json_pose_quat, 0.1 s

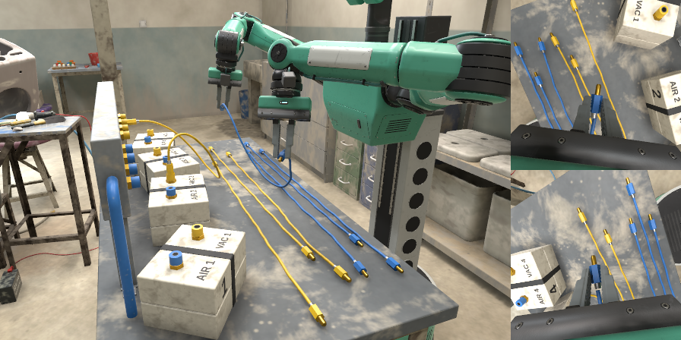R 512 -201 998, 10 -10 -99, -96 25 -13, 15. L 527 342 997, 19 29 -94, 84 -54 0, 15. Base. Camera 853 1073 1270, -32 -88 -36, -94 34 -1
{"right": {"position": [0.512, -0.201, 0.998], "rotation": [0.011, -0.610, 0.789, -0.072], "gripper": 0.015}, "left": {"position": [0.527, 0.342, 0.997], "rotation": [0.084, -0.864, -0.472, -0.153], "gripper": 0.015}, "base": [0.000, 0.000, 0.000]}

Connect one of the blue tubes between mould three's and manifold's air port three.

{"right": {"position": [0.537, -0.169, 1.017], "rotation": [0.074, -0.584, 0.808, -0.030], "gripper": 0.000}, "left": {"position": [0.554, 0.319, 1.021], "rotation": [0.073, -0.897, -0.407, -0.158], "gripper": 0.000}}
